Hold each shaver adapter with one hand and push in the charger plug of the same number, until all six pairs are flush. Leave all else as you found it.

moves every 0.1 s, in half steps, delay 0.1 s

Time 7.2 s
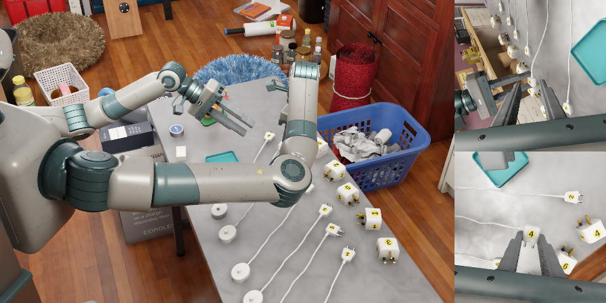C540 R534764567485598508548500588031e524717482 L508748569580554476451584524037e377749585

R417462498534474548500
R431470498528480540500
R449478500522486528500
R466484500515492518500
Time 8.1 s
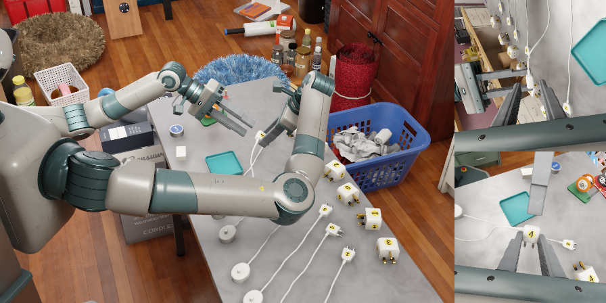C540 R518756567451584524533492594031e524722472 L508748569580554476451584524037e377749585

L517512494499502499500
L530520490
L537524489500504500500
L537522486500502500500
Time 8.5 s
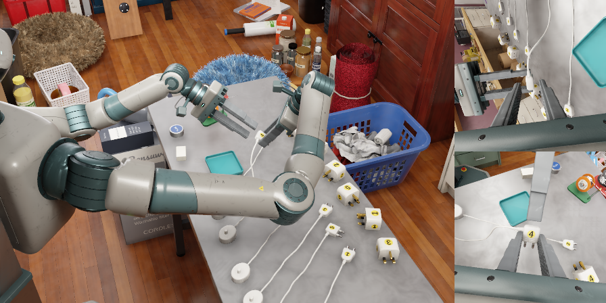C540 R518756567451584524533492594031e524722472 L511750569580554475451584524037e379749583

L530520487
R496496499 L518514490
L511508494
hold
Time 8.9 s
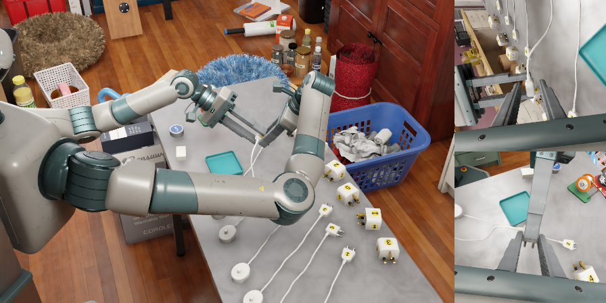C540 R518756567451584524533492594031e524722472 L517754567580554474451584524037e383748580

hold
hold
L497496497500500500463
hold
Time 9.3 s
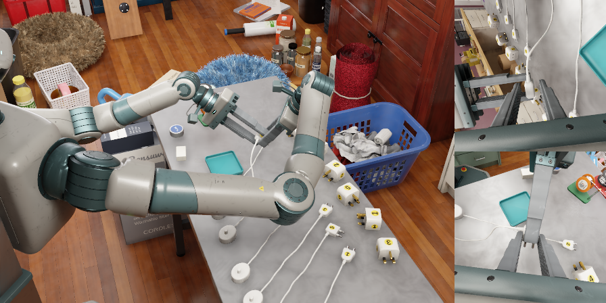C540 R518756567451584524533492594031e524722472 L518755567580554474451584524037e384748579

hold
L499498499
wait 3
R496498499500500500519
hold
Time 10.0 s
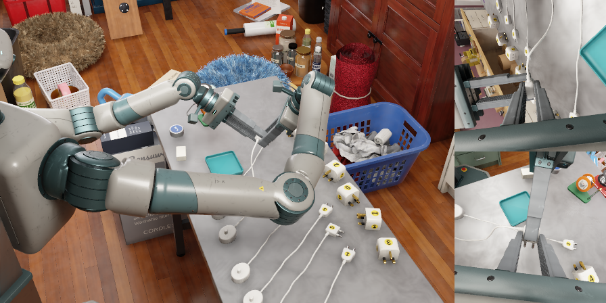C540 R518756567451584524533492594031e524722472 L518755567580554474451584524016e384747579

hold
hold
R501492499
R507480496
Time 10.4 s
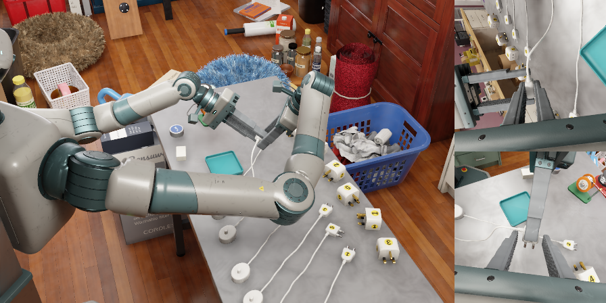C540 R518756567451584524533492594050e524722472 L518755567580554474451584524016e384747579

R523468500500496494500
R544460510500492483500
R562474540499484465500
R573502577496474445500
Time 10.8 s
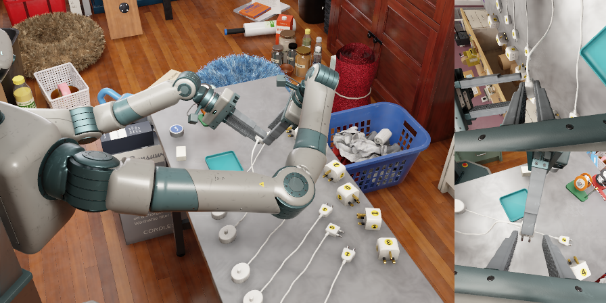C540 R523751568455586523530491595050e525719475 L518755567580554474451584524016e384747579

R574530606493468431518
R577544621489464424500
R576546619486462424500
R573544613485464428500e450474631
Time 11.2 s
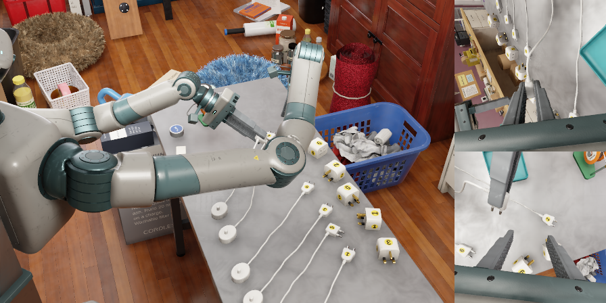C540 R536757585487598514507487599068e521714495 L518755567580554474451584524016e384747579

R563540598485468436500e450476617
R551536579486474449500
R535532555489482463500
R518528530
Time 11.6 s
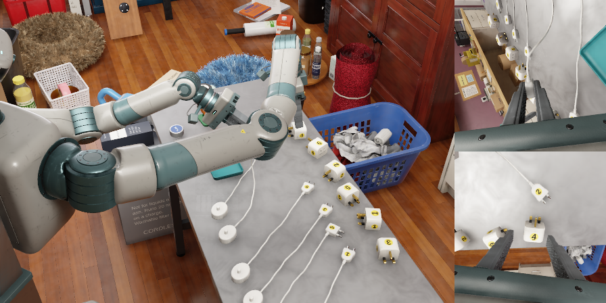C540 R547764602519598505486498599068e513709515 L518755567580554474451584524016e384747579

R507520510
R500510500501498496500
hold
hold
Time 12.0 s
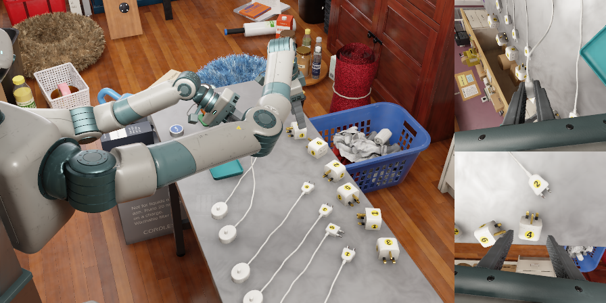C540 R549768604525597504483500599068e510710519 L518755567580554474451584524016e384747579

R497498500
hold
hold
R497504497
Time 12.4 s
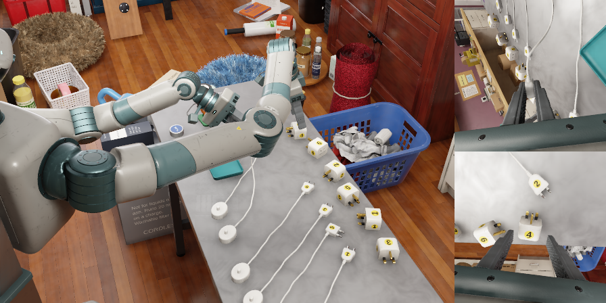C540 R549768604525597504483500598068e510710519 L518755567580554474451584524016e384747579

R497512497
R496526496
R497534497
R497540497
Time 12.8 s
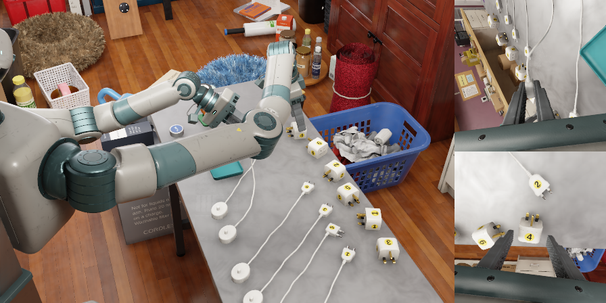C540 R549770604525597504483500599068e510712519 L518755567580554474451584524016e384747579

R497538497501502499500
R497534497
R497526497
R499516499500500500500
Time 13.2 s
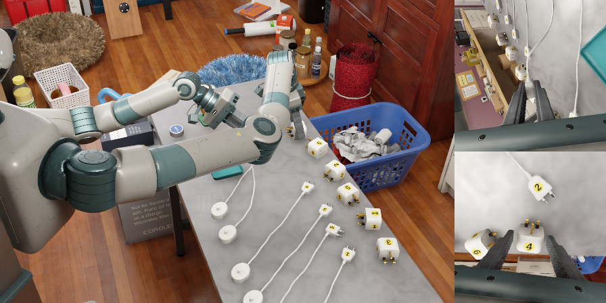C540 R549777604525597504484500599068e510716518 L518755567580554474451584524016e384747579

R497510500
hold
hold
hold
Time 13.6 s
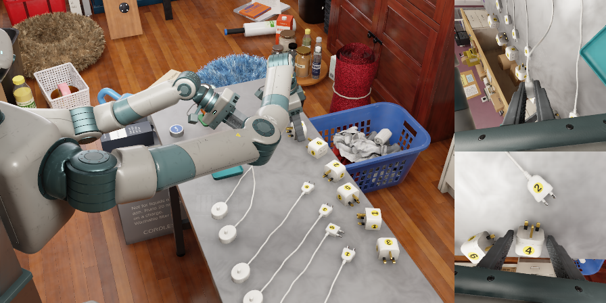C540 R549780604525597504484500599068e509717519 L518755567580554474451584524016e384747579

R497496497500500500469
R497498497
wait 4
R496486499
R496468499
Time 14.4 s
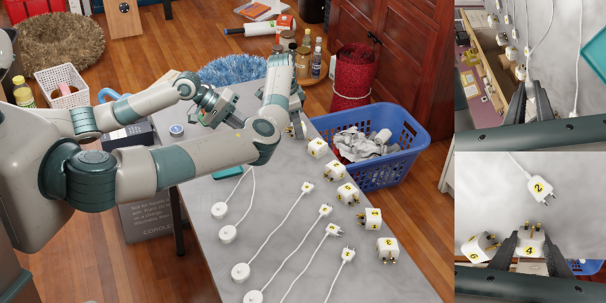C540 R549780604525597504484500599049e509717519 L518755567580554474451584524016e384747579

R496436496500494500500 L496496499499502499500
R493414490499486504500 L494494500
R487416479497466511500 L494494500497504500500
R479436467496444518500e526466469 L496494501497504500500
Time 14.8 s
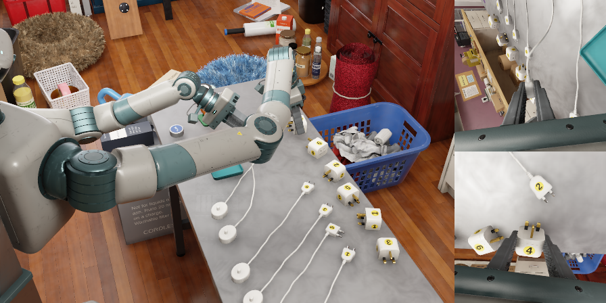C540 R549774604525597505482500598050e511714517 L518755567580554474451584524016e384748579

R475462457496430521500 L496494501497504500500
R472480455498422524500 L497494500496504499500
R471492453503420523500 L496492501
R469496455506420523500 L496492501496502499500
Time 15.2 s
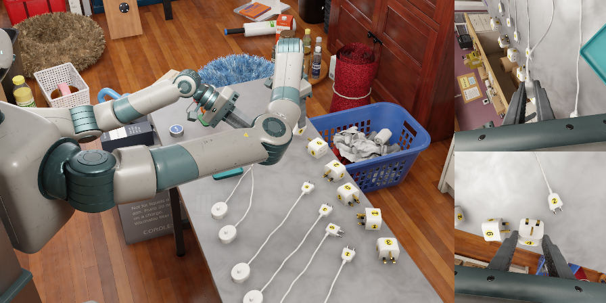C540 R545764597511599509446498584049e516709509 L517754567579553471452584524016e384747580

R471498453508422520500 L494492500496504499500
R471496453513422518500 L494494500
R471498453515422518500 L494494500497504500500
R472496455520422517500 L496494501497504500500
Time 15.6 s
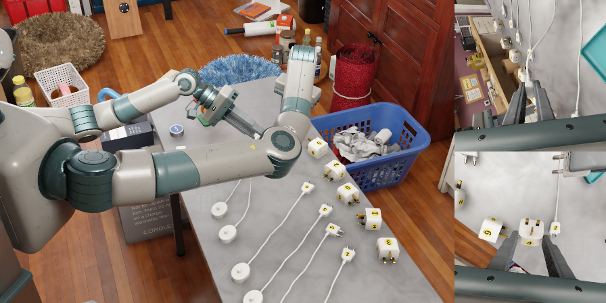C540 R541764589493599515414486550049e520712499 L517753567579552468453585523016e384747580

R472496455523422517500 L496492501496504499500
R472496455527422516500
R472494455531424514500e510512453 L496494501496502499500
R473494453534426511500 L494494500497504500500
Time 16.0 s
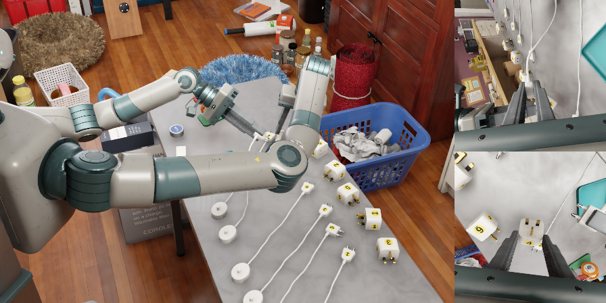C540 R536764582475595520404473504049e522715490 L517753568578551465454586522016e384746580

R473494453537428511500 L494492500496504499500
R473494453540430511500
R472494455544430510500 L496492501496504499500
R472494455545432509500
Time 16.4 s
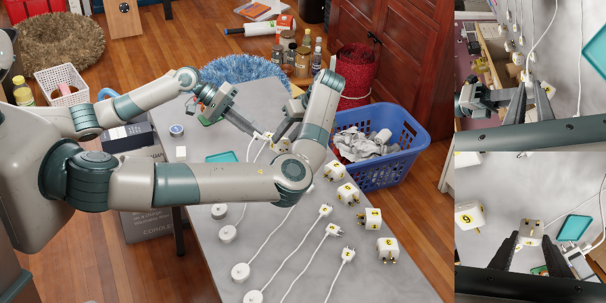C540 R532763574458587524415471457049e524717481 L517752568578550462455587521016e384746580

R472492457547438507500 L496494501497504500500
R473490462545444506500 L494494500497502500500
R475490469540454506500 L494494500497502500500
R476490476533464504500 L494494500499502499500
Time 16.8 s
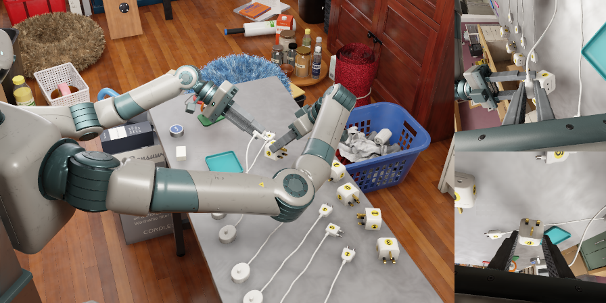C540 R528763567444578528439485422049e524721473 L516751568577549460455587520016e384745581

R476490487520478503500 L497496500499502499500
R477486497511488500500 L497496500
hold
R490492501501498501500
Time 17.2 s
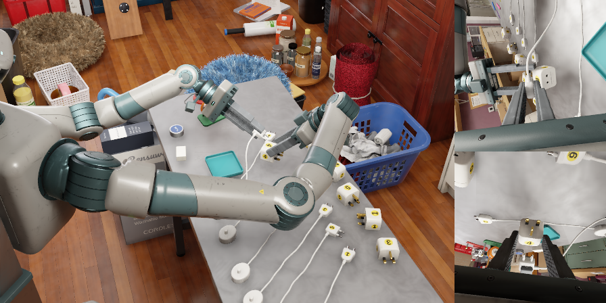C540 R524761564438572530453496412049e524723470 L516751568577548459456587520016e384745581

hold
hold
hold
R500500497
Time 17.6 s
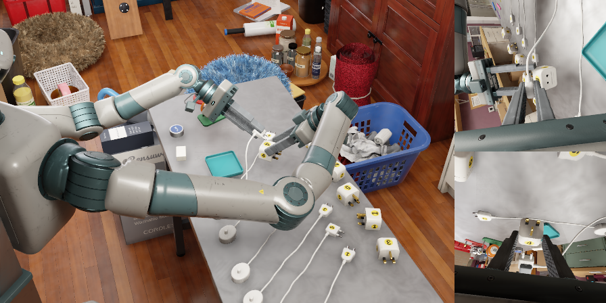C540 R524761564437572529454496411049e524723470 L516751568577548459456587520016e384745581

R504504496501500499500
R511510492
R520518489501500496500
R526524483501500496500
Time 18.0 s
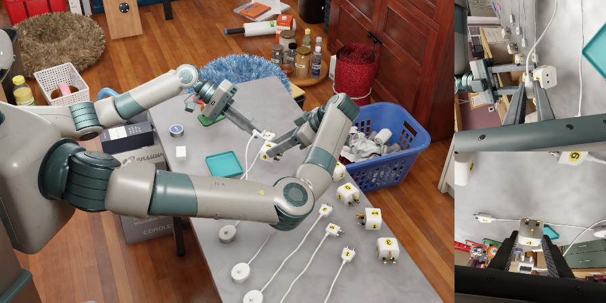C540 R525762563437572530454497411049e524724470 L516751568577548459456587520016e384745581

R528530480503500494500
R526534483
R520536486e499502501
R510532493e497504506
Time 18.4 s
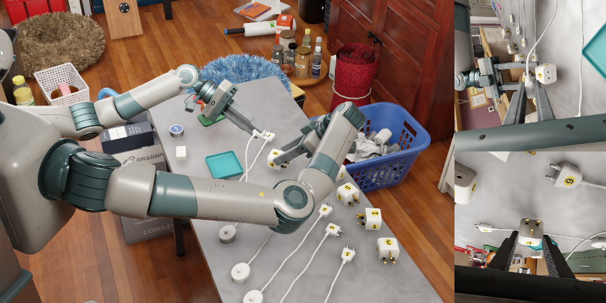C540 R530768561439573531454499411049e524725469 L516751568577548459456587520016e384745581

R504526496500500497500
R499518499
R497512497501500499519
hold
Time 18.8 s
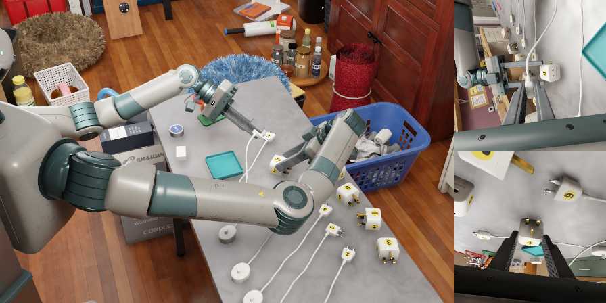C540 R531773560439573531454500411049e524725469 L516751568577548459456587520016e384745581

hold
R497498500
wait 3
R497498500497500497500
R496502499494500491500
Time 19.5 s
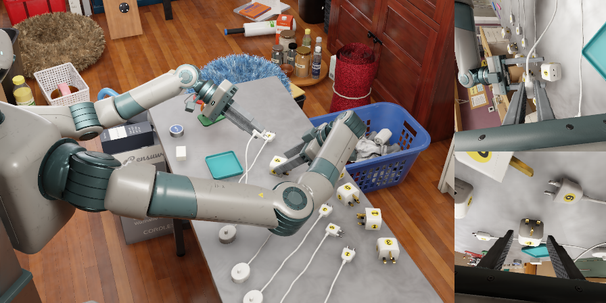C540 R531773560439573531454500411068e523726468 L516751568577548459456587520016e384745581

R493506501492500483500
R490512501489500474500
R490516501485500467500
R490518501480500463500
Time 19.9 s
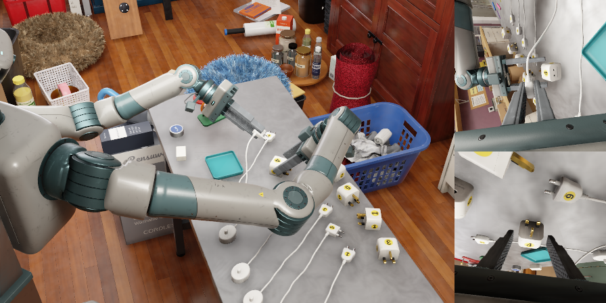C540 R531775560445579528454500411068e524725468 L516751568577548459456587520016e384745581

R490516504480500463500
R490514504482500465500
R492512503483500469500
R493508501486500474500
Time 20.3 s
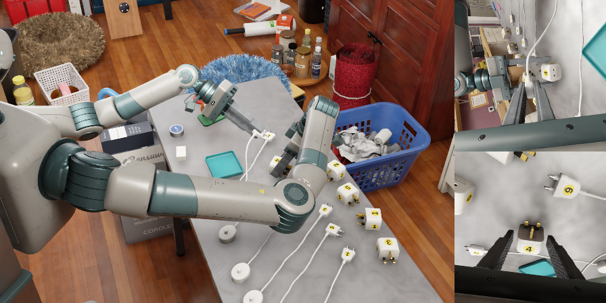C540 R530778561462590519454500411068e524723468 L516751568577548459456587520016e384745581

R494506500490500482500
R496502499494500489500
hold
hold
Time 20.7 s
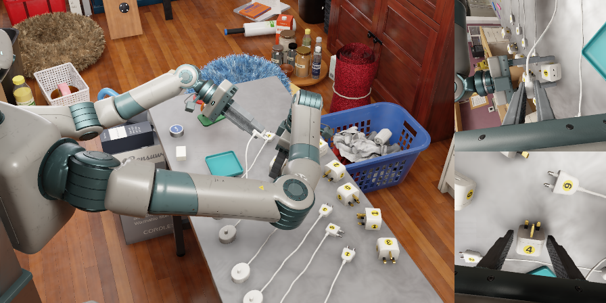C540 R529780561475596512454500411068e524722470 L516751568577548459456587520016e384745581

hold
R497498500500500500469
hold
hold
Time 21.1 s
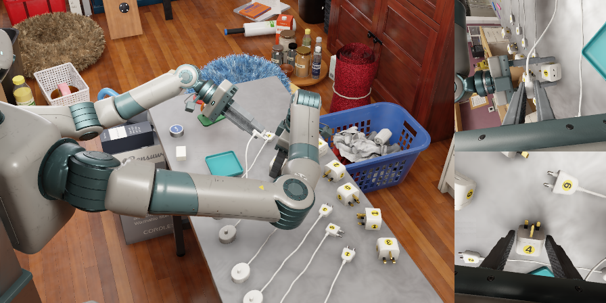C540 R529780561477597512454500411050e524722471 L516751568577548459456587520016e384745581

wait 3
R499486499
R499472499
R499442499
R497418500503500506500
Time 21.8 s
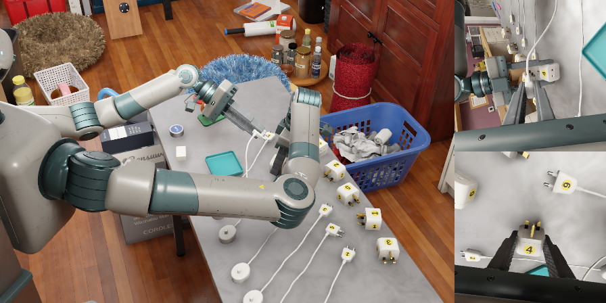C540 R529778561477597512454500411049e524722471 L516751568577548459456587520016e384745581

R494416500511500523500
R494428500520500545500
R494456500527502558500
R493474504528502560500
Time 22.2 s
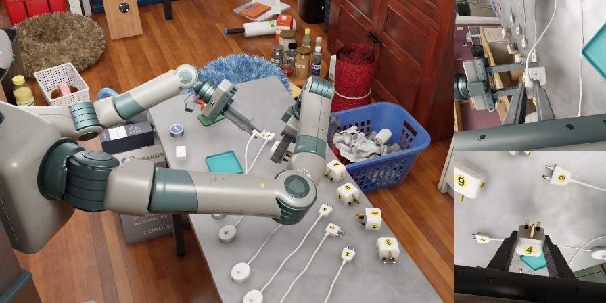C540 R528765561462591518454499411049e525719470 L516751568577548459456587520016e384745581

R483482508522502548500
R472480514515500535500e494516514
R469480514
R474484511
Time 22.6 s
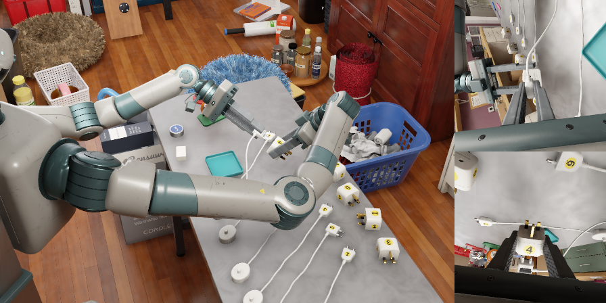C540 R526762563438573529454497411049e524722470 L516751568577548459456587520016e384745581

R483488506501500501500
hold
hold
hold
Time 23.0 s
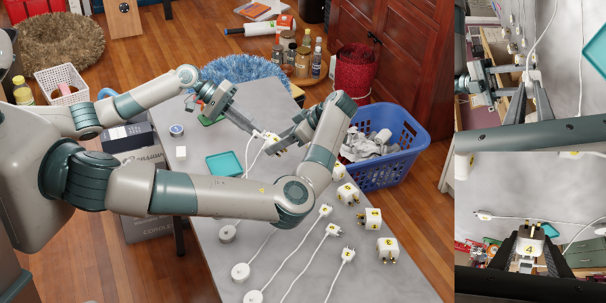C540 R523760564437572529454496411049e524722470 L516751568577548459456587520016e384745581

hold
L499498499
L501500496
L504502493
L507502493
L507504493
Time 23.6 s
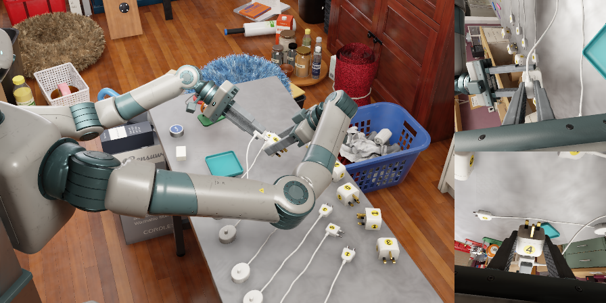C540 R523760564437572529454497411049e524722470 L517752568577548458456587520016e385745580

L507504493
L507504493
R496496501 L509504492
R492494503 L510504490
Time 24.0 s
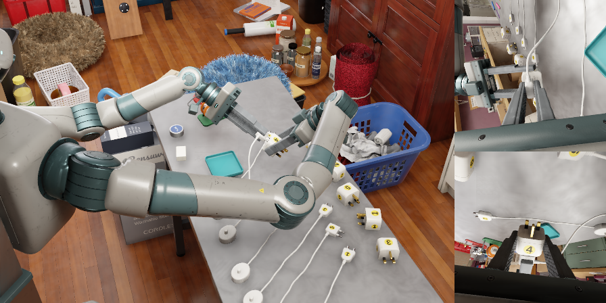C540 R524760564438572529454496411049e524722470 L519753567577549458456587520016e386744579

R490492504 L510506490
R489492503 L510506490
R486490506501500501500 L511506489
R483488506 L514508489
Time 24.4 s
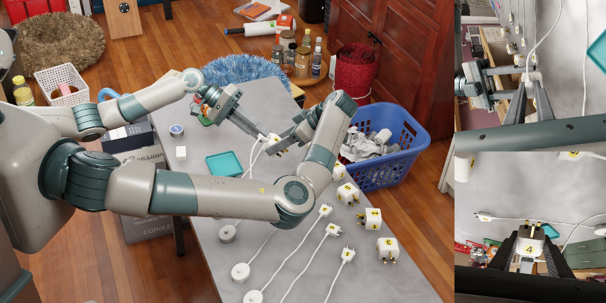C540 R524760564438573529454496411049e524722470 L520753566577548458456587520016e387744578

R480488508 L517510486
R480488508 L517510486
R494498500501498501500 L496496499
hold
